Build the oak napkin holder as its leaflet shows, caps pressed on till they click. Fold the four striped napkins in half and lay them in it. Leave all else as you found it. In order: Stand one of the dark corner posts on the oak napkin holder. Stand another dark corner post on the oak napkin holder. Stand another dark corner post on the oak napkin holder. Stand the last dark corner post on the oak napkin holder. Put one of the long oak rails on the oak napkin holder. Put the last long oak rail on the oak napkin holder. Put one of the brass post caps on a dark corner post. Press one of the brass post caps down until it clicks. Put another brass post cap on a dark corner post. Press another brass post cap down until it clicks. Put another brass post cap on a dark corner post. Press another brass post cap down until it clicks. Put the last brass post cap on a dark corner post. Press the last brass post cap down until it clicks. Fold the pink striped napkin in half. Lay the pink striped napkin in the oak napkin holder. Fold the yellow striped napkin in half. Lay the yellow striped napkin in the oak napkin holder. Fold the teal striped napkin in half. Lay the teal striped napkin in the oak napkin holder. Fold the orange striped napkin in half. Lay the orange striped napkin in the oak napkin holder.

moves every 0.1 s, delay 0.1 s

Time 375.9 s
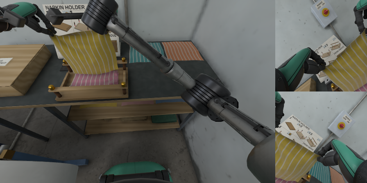C553 R469549362491585551486448584000t515540625i525548625m508549627r490543556l478542551e548564295 L416550360506586551491552415000t515460625i524452625m507450627r490457556l478458551e377551242 E496544

R501505492 L501505491499499501500
R501505492499499500500 L501505491498499500500
R501505493498499499500 L501506491
R501506493 L500506491498499500500
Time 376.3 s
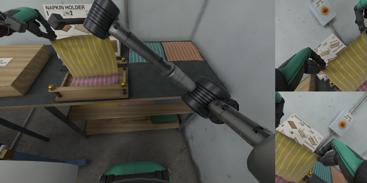C553 R469552359491587549485450585000t515540625i525548625m508549627r490543556l478542551e549566294 L417553357505587549492550414000t515460625i524452625m507450627r490457556l478458551e375549240 E496544

R501509492497500500500 L500508490497499501500
R501511490496500500500 L501510489496500501500
R500511490496499499500 L501512489495500500500
R500512490496499499500e503503498 L501512489495499500500
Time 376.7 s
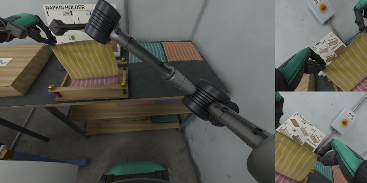C553 R470556355491589546484454587000t515540625i525548625m508549627r490543556l478542551e550568293 L417556352504589546492546412000t515460625i524452625m507450627r490457556l478458551e374547236 E496544

R501513490495499499500 L501513489495499500500
R501512490495500499500 L501513489496500500500
R501512490496500499500 L501512489496500500500
R500513490496499499500 L501512489496499501500
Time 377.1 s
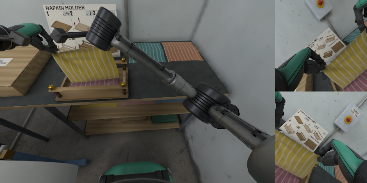C553 R470561351492591540482459590000t515540625i525548625m508549627r490543556l478542551e551570292 L417562348504591541493541409000t515460625i524452625m507450627r490457556l478458551e373544233 E496544

R501514491496499499500 L501513489496499501500
R501513491496500499500 L501513490496500500500
R501513490496500499500 L500513490496500500500
R500513490496500499500 L501513490496500500500
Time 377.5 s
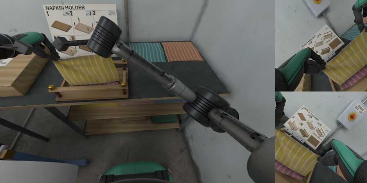C553 R470567347493593535481464591000t515540625i525548625m508549627r490543556l478542551e551573290 L417567343503593536493536407000t515460625i524452625m507450627r490457556l478458551e372540230 E496544

R501513490497500499500 L501513490496500500500
R501513490497500500500 L501513490496500500500
R501513490497500500500 L501513490497500500500
R500513490497500499500 L501513490497500501500
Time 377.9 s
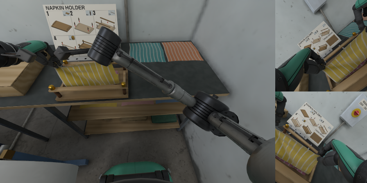C553 R471572343494595531481469593000t515540625i525548625m508549627r490543556l478542551e552576288 L418573339503595531493531405000t515460625i524452625m507450627r490457556l478458551e372537228 E496544

R500512491497500499500 L501512491497500500500
R500510493497500499500 L500510493497500500500
R501507495 L500507495
R500505496498500500500 L500505496499500500500
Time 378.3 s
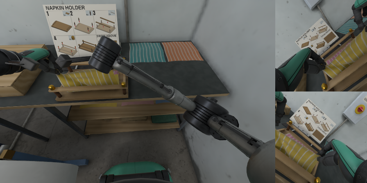C553 R471577339495596527481473594000t515540625i525548625m508549627r490543556l478542551e552578287 L418578336502596527493527404000t515460625i524452625m507450627r490457556l478458551e371533226 E496544

R500502498499500500500
hold
hold
hold
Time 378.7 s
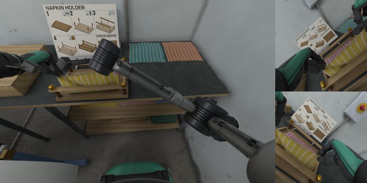C553 R471579338495597525481474595000t515540625i525548625m508549627r490543556l478542551e552579286 L418579334502597526493526404000t515460625i524451625m507450627r490457556l478458551e371532225 E496544

R500497501 L500497501
R500494503501500500500 L500494502501500500500
R500490504502500500500e501494505 L500490504502500500500
R500487506503500501500 L500487506502500500500
R500484508503500501500 L500483508503500500500
